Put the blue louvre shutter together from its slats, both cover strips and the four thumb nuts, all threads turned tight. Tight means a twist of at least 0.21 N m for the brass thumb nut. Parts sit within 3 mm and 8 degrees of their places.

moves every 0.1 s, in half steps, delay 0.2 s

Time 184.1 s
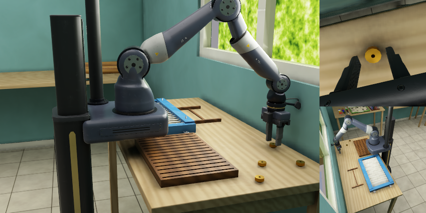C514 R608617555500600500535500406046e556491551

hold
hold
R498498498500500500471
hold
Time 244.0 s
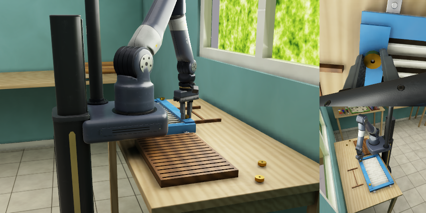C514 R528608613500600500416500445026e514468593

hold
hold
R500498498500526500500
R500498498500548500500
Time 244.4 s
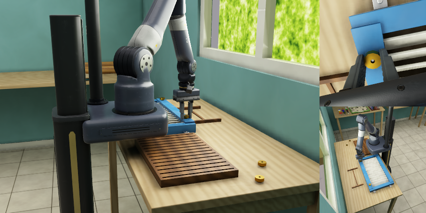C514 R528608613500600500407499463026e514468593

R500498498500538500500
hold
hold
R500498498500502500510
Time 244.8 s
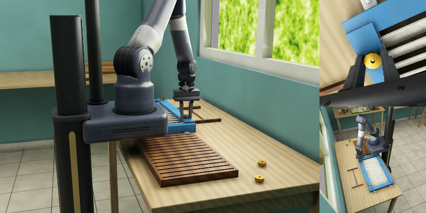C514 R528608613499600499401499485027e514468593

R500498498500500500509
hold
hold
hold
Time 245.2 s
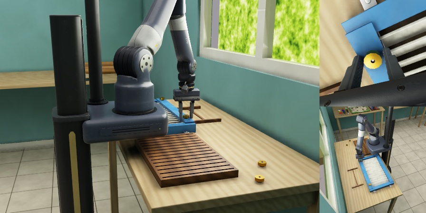C514 R528607613499600499401499485036e514468593

hold
R498480498
R502460494500500500510
R516452469502492500500
R531456439500482500500
R548468414500470500500
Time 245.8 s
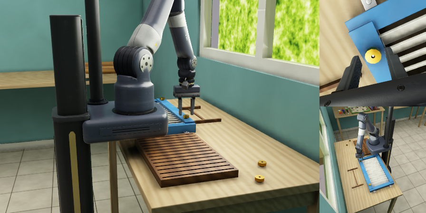C514 R529603613500600499401499485042e512465590

R554482400500460500500
R558492393500454498500
R558498393500454498500
R558502389498456498500
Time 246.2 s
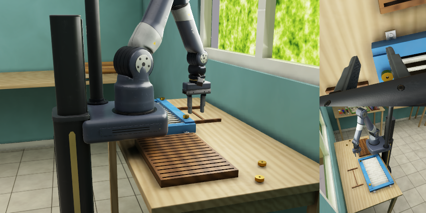C514 R538597596499600500406499465046e515459576

R560504389498456498500
R560506393498454500500
R560508391498452500500
R558510391498452498500
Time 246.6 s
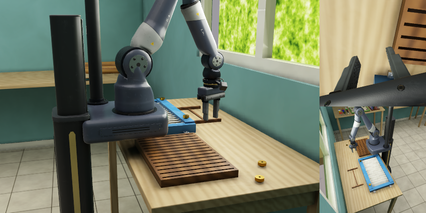C514 R552597571500600500426500433046e522459562

R558510391498450498500
R560512391498446500500
R560514393498444500500
R558518391498442500500
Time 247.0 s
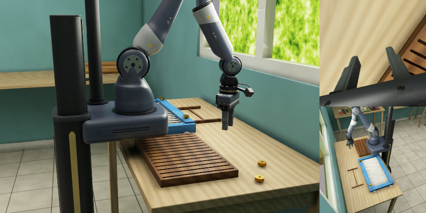C514 R563599551500600500451500413046e530462548

R556518393498444498500
R555518402500456498500
R549518412500474500500
R540518427498492500500
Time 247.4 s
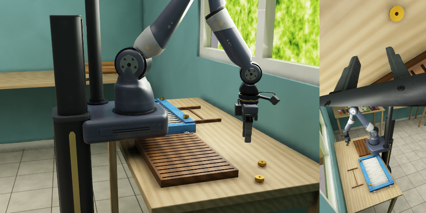C514 R577602525500600500494500400046e537469534

R530516444498504498500
R516510469
hold
hold
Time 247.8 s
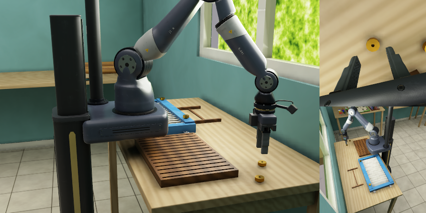C514 R585606511500600500499500400046e542476525

hold
R500498500
R500504500
R500534504
R501562508
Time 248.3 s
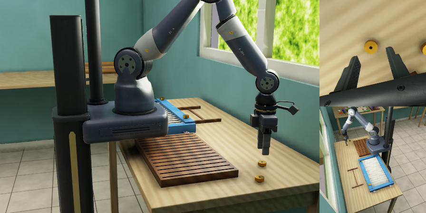C514 R585606511500600500499500400046e542476524

R500560506
R500540502
R500520500
R498508500
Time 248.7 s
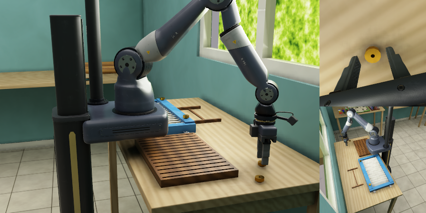C514 R586616512500600500499500400046e547483523

R498502500
hold
R500498500500500500471
hold
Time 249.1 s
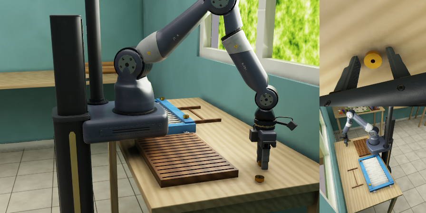C514 R586619512500600500499500400046e549485523

hold
hold
R498500500
hold
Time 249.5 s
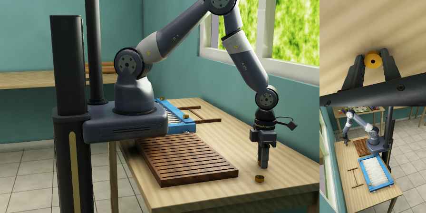C514 R586619512500600500499500400026e549485523

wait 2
R498484500
R496468502
R489444515500498500500
R476430532500492500500
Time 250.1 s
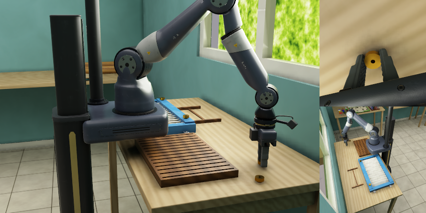C514 R586617512500600500499500400025e548484523

R460430557500478500500
R448444578500460502500
R441456589500430502500
R437466591500404500500
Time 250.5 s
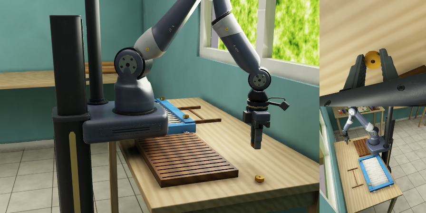C514 R580604521500600500511500401025e540473529

R437476593500392500500
R437482591500392502500
R441486589500392502500
R440488587502390500500
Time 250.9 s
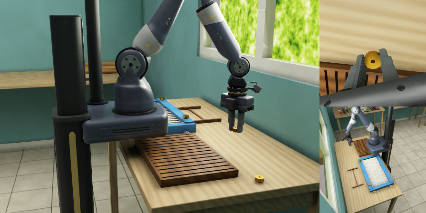C514 R566597540500600499572499431025e531463541

R442490585502390500500
R442492585500390500500
R444494585500392500500
R446496580500392502500
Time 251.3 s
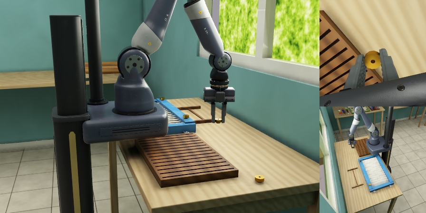C514 R555595557500600500600500496025e523458552

R446496580502390502500
R446498580502390500500
R448498580502392500500
R448500580500392500500
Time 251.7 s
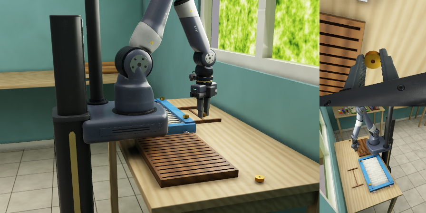C514 R543594574500600499571501570025e517456563

R446500580500390500500
R446500580500390502500
R448502578500394502500
R452504576502404502500
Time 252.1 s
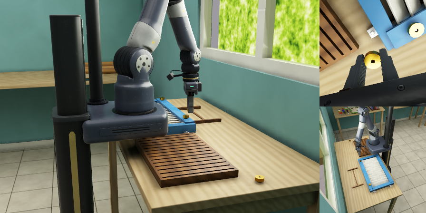C514 R530594594501600499486501599025e510456573

R457502567502430502500
R466502553502462500500
R482500529502486500500
R495500508
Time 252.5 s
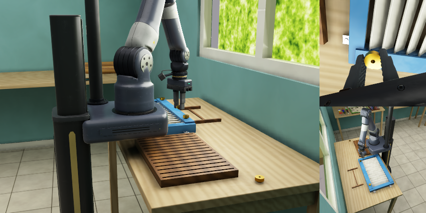C514 R520595609500600499432501573025e503457582

R500500500
R500500498500500500500
hold
B499500500
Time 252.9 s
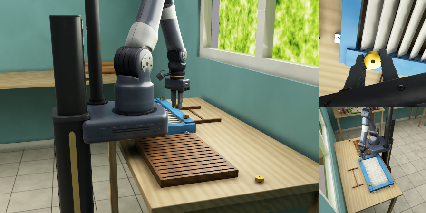C514 R518595611500600500430500571025e502458584

B493500500
B481500499
B466500499
B454500499
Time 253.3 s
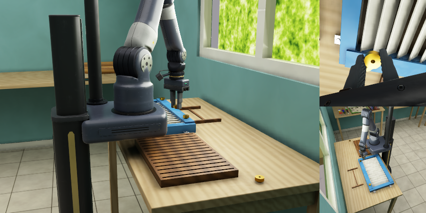C514 R517595611500600500429500571025e501458584

B446499499
B442499499
B439500499
B440500498
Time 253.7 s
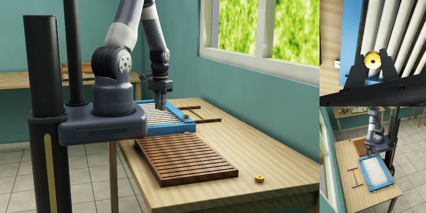C514 R497595604500600500430500571025e483458579

B444500498
B453499499
B464499500
B477500500
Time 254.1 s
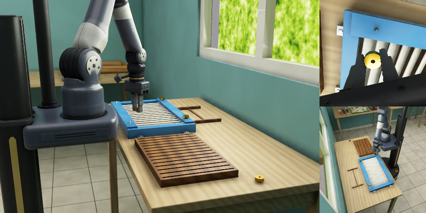C514 R473595597500600500430500571025e459458571

hold
hold
hold
hold
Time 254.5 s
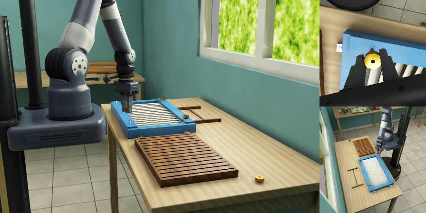C514 R465595594501600500430500571025e449458568

hold
R504524500
R508546501498500500500
R506544502
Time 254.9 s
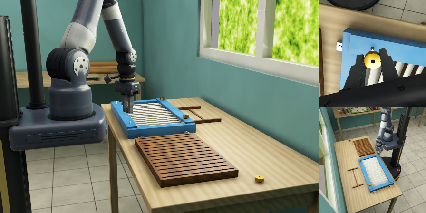C514 R466596595500600500430500571025e449458568

R502528498
R500518496
R500514498
R498514498
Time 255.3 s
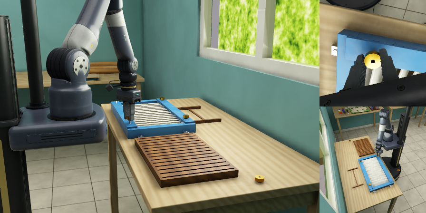C514 R467604595500600499430501571025e454464576

R498514498
R498508496
hold
hold
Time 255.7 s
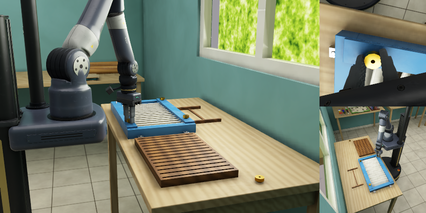C514 R467607595500600499430501571026e456466578

R498504498500550502500
R498504498500600502500
R496504498500620500500
R498504498500620500500
R498504498500620500500
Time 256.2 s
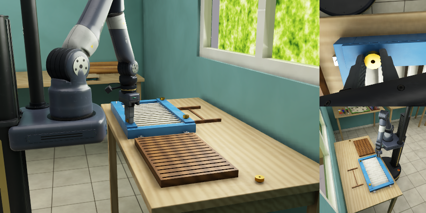C514 R467607595500600499459501591025e456466578

R498504498500622500500
R498504498500622500500
R498504498500620500500
R498504498500622500500
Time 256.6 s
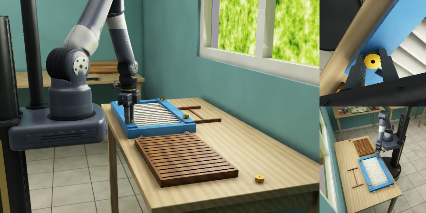C514 R467607596500600499536501593025e456466578

R498504498500622500500
R498504498500624500500
R498504498500622500500
R498504498500622500500
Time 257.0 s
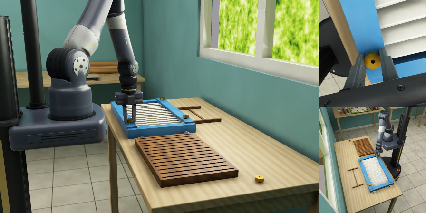C514 R467607596500600499598500520025e456466578

R498504498500622500500
R498504496500624500500
R498504496500622500500
R498504496500622500500
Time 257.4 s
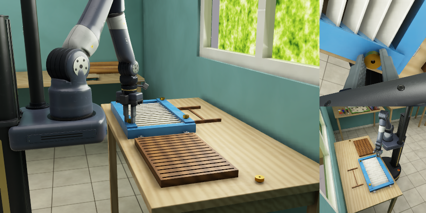C514 R467607596500600499584500445025e456466578

R498504496500624500500
R498504496500622500500
R498504496500622500500
R496504496500622500500
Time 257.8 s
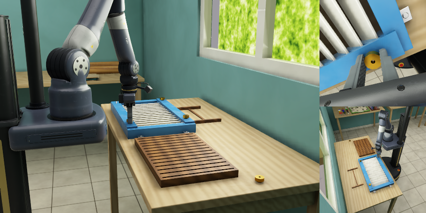C514 R467607595500600499509499400025e456466578

R496504496500624500500
R496502498500622500500
R496502498500622500500
R496502498500620500500
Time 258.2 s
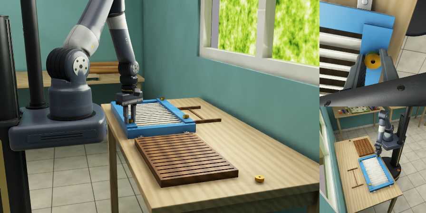C514 R467607595500600500420499439025e456466578

R496502498498614500510
R498502498498572500509
R500502498500526500500
R500500498
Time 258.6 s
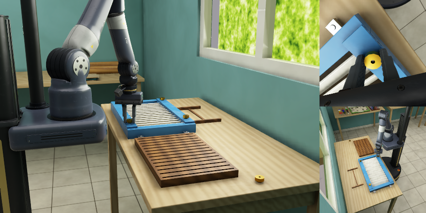C514 R467607595499600499403500522031e456466578

R500498498500492500500
R500498498500450500500
R500498498500406500500
R500500498500384500500
